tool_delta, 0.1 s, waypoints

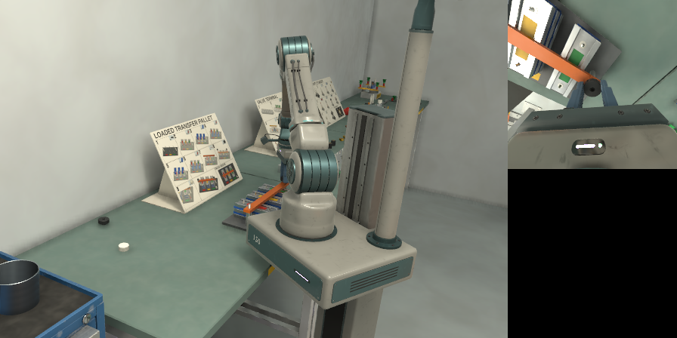R 155 597 1632, 1 100 -1, -19 1 98, 31. Base. Camera 691, 2 33 94, 100 -7 0

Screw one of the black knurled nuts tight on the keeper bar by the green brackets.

R500501500499500545469 B500500500
